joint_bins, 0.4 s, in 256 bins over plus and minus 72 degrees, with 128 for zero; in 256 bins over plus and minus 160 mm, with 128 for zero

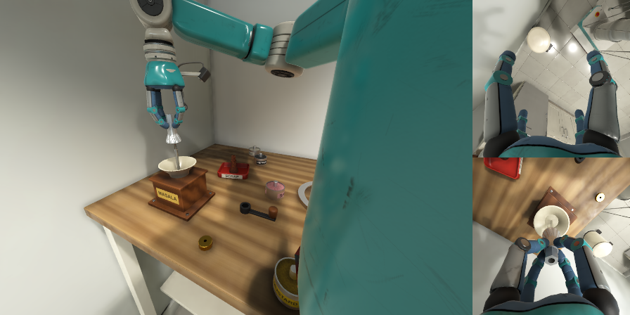R joints 63 67 -47 103 89 -102 -40, 458 -329 1087, 1 0 -100, 4 100 0, 14, tips 0 -13 122, 14 0 122, 0 14 123, -14 0 122. L joints 27 110 -12 111 -66 97 -66, 324 483 1190, 0 0 -100, 0 -100 0, 126, tips 0 73 123, 73 0 123, 0 -73 123, -73 0 123. Torso joints 524. Base. Head -59 22. Camera 124 -80 1155, 47 -79 -38, -86 -51 0

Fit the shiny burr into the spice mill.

126 128 128 130 127 130 132 1 128 128 128 128 128 128 128 128 128 128 128 128 128 128 128 128 128 128 128 255 128 128 128 128 128 128 128 128 128 128 128 128 128 128 128 128 128 128
